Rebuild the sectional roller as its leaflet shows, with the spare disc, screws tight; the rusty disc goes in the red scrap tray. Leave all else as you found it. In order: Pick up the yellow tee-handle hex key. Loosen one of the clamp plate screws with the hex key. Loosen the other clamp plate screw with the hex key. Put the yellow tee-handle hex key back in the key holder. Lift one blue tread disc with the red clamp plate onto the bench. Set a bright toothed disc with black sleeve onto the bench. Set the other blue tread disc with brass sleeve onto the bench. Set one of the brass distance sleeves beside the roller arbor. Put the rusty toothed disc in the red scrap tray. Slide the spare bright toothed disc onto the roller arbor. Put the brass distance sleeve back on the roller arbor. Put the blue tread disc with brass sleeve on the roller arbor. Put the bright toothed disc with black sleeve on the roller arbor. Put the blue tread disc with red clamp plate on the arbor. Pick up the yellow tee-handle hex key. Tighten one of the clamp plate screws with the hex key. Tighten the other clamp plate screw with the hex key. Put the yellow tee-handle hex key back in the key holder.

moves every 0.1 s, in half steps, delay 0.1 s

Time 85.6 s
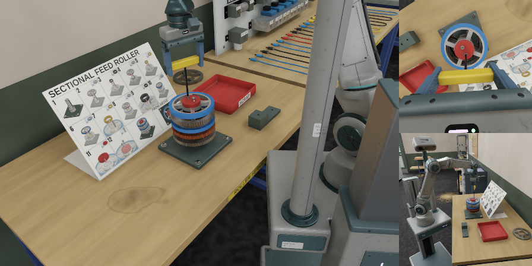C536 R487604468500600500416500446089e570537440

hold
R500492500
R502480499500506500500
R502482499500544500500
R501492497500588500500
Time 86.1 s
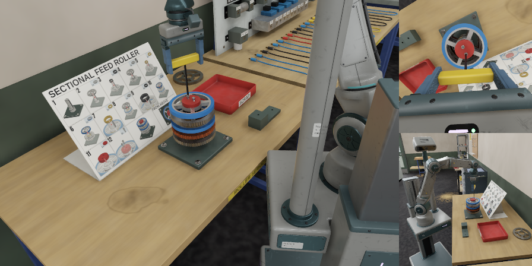C536 R487601468500600500409500458089e570537439

R499500498502608499500
R499500498502610499500
R499500498500610500500
R500500500500610500500
R500500500499610498500
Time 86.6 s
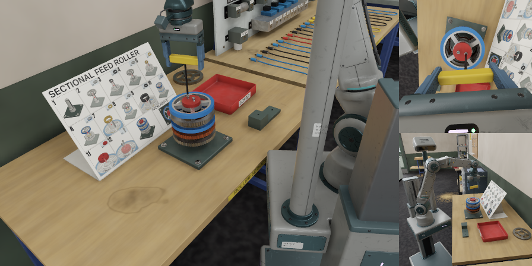C536 R487601468500600500417500556089e569536436

R499500498499610498500
R497500499500610500500
R497498499502610499500
R500500500502610499500
R498500501500610500500
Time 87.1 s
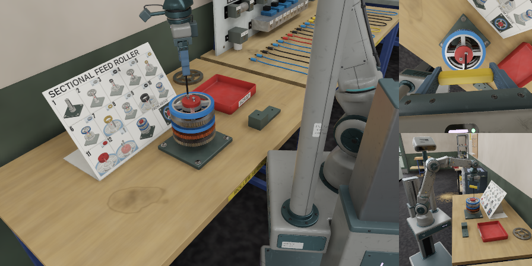C536 R486601468500600500506500600089e567536434

R498500501500610500500
R498500501500610500500
R501500502500610500500
R501498502500612500500
R501498502500612500500
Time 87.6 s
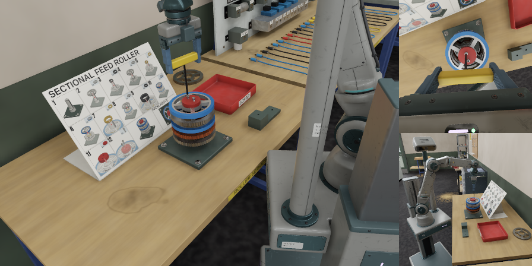C536 R486601468500600500590500545089e566536432

R499500503500610500500
R501500502500610500500
R500500500502610499500
R503500501502610499500
R503500501500610500500
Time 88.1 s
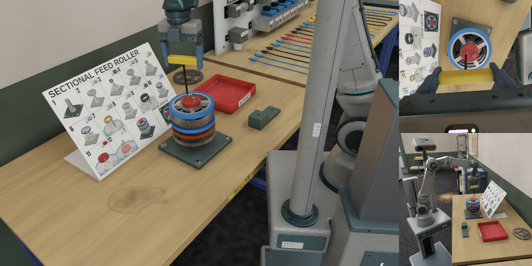C536 R486601469500600500584500445089e565536430

R503500501500610500500
R503502501500608500500
R502504499500594500500e493502485
R503504501500576500500
R500502500500544500500
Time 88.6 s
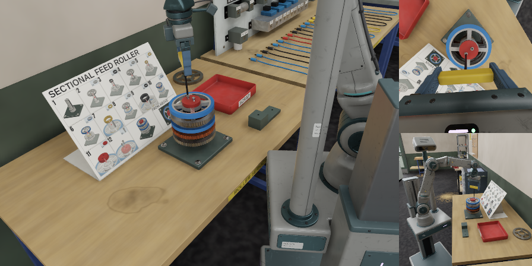C536 R487602469500600500508500400089e564536427

hold
R500498500500502500500
hold
R502500499
hold
R503502501
R503504501
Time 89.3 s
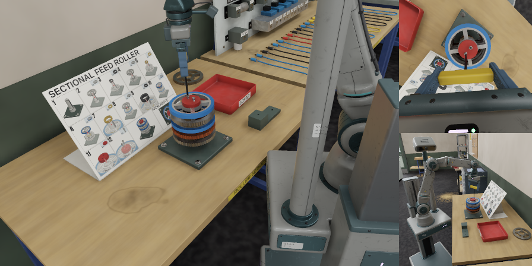C536 R487602469500600500501500400089e564536427

R501508502
R500512500500496500500
R500510500500470500500
R500504500502440499500
R500504500500414500500
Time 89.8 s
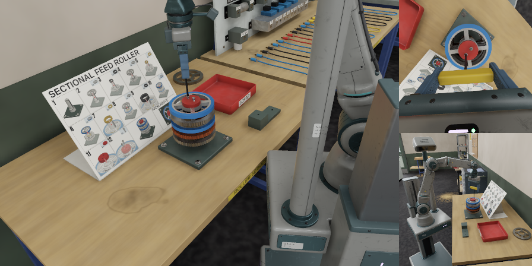C536 R487604469499600500516500401089e564536427

R498504501499396498500
R497504499499388498500
R499504498500388500500
R499504498500388500500
R499504498500388500500
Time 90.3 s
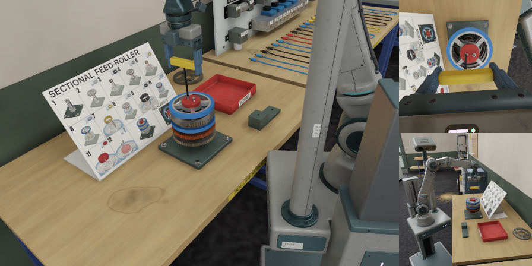C536 R486604469500600500591500458089e565536430

R499504498499388498500
R501504497498388501500
R501504497498388501500
R501504497499388498500
R501504497499388498500
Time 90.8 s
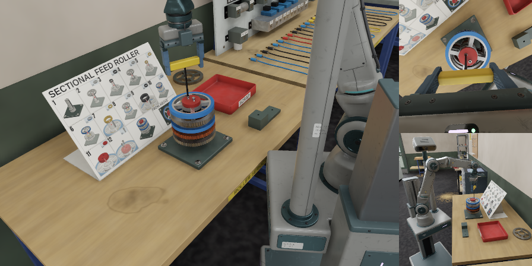C536 R486604468499600500582500557089e566536432

R502504496497388499500
R503504498498388501500
R502504496499388498500
R503504498499388498500
R503504498499388498500
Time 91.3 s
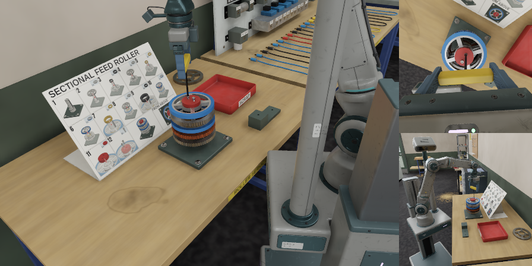C536 R486604468500600501492499600089e568536435

R503504498499388498500e501500506
R504504500499388498500
R504504500499388498500
R504504500499388498500
R503504501499388498500
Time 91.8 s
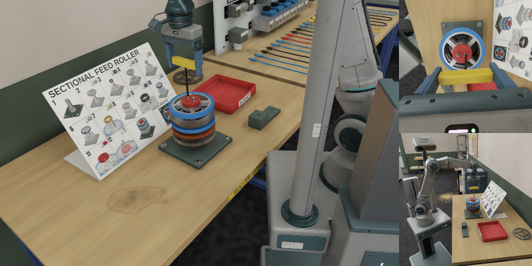C536 R487604468499600501410499543089e569536437

R503504501499388498500
R503504501499388498500
R503504501499394498500
R503504501499434498500
R503504501499476498500
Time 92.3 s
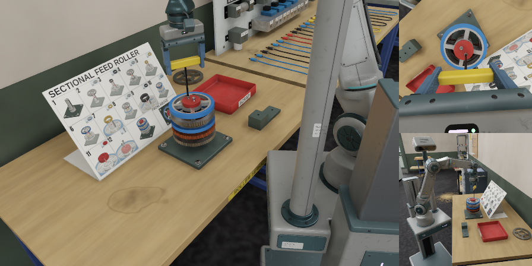C536 R487604468499600501414500449089e570537441

hold
hold
R502492499
R502482499501508497500
R502482499501546497500
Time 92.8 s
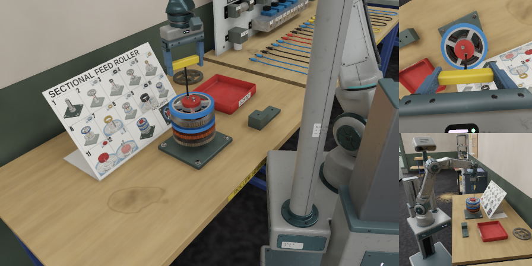C536 R487603468500600500416500446089e570537441

R499492498500586500500
R499498498500606500500
R501500497500610500500
R501500497500610500500
R499500498500610500500
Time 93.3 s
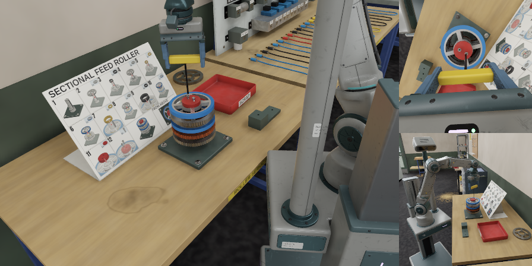C536 R487601468500600500404500528089e569536437

R498500501501610497500
R498500501499610498500
R499500498500610500500
R499500498502610499500
R498500501502610499500
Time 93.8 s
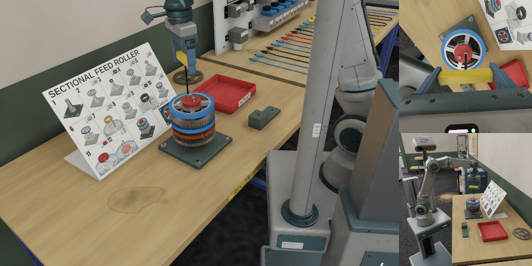C536 R487601468500600500475500597089e568536435

R498500501500610500500
R500498500500610500500
R500498500500612500500
R498500501500612500500
R499500503500610500500
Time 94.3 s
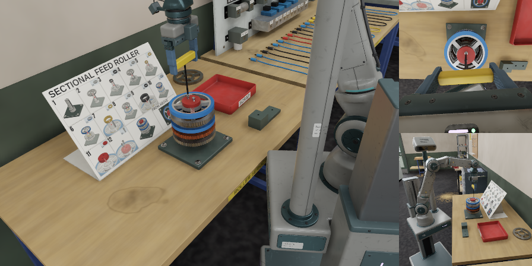C536 R486601468500600500571500570089e566536433

R499500503500610500500e493500485
R501498502500610500500
R503498501502610499500
R502500503502610499500
R501500502500610500500
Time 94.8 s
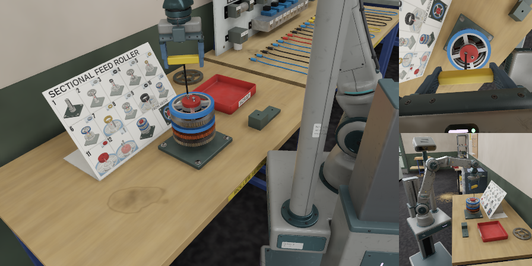C536 R486601469500600500597500474089e565536430

R500500500500610500500
R503500501500612500500
R503502501500608500500
R503504501502594499500
R502504499502576499500
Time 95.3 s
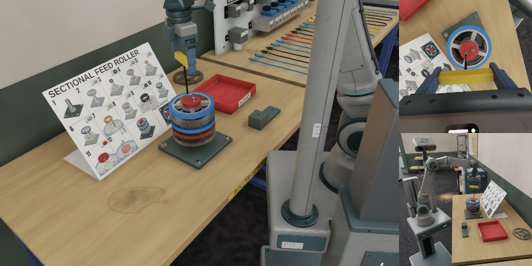C536 R487601469500600500528500404089e564536428

R502502499500544500500
hold
R500500500500502500500
hold
R500500500
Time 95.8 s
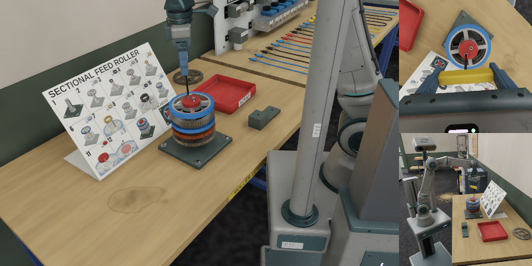C536 R487602469500600500501500400089e564536427

hold
R500500500
R499504498
R499510498
R500512500500496500500
R500508500500480500500
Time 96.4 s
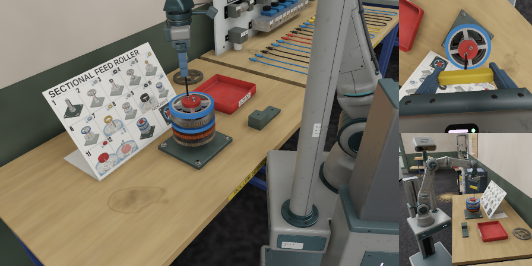C536 R487603469500600500502500400089e564536428

R500504500500458500500
R500504500500428500500
R498504501498402501500
R497504499498390501500
R497504499500388500500
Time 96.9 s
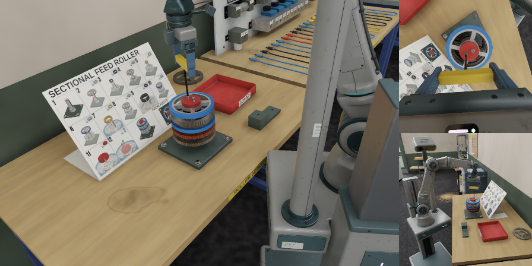C536 R486603469500600500559500419089e565536429

R499504498500388500500
R499504498498388501500
R499504498498388501500
R498504497498388501500
R498504497499388498500
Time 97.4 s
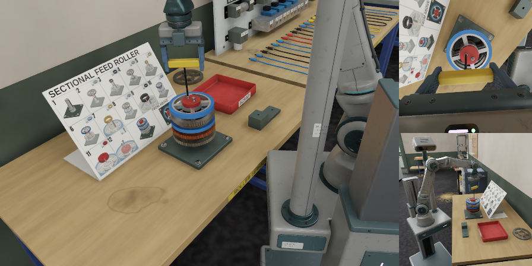C536 R486603468500600501599500510089e566536432

R498504497497388499500
R501504497498388501500e502500503
R501504497498388501500
R501504497498388501500
R501504497497388499500
